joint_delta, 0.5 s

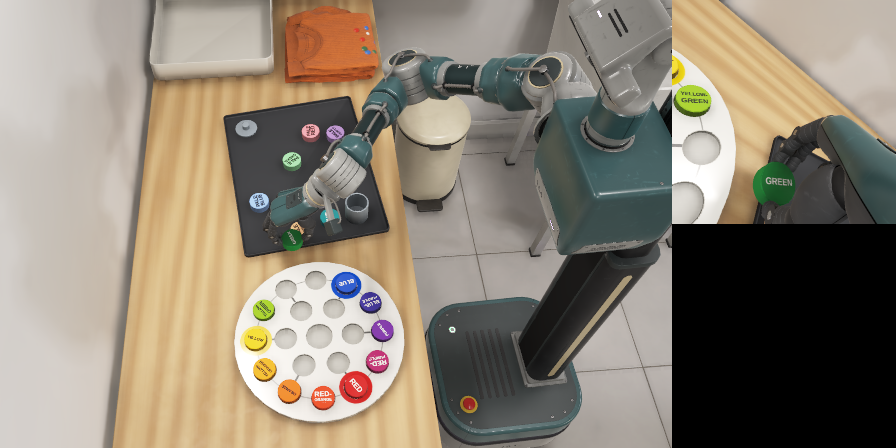R joints 52 42 -64 110 30 -81 64, 557 -108 87, 0 -1 -100, 100 -7 0, 37, tips 15 20 124, 24 73 126, 6 72 125, -10 42 56, -22 41 51. Torso joints 665. Base. Camera 532 599 1232, -5 -54 -84, -99 11 -1

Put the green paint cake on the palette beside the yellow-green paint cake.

R523390457399493561431485t501513497i499493499m500494499r500500500l501499501
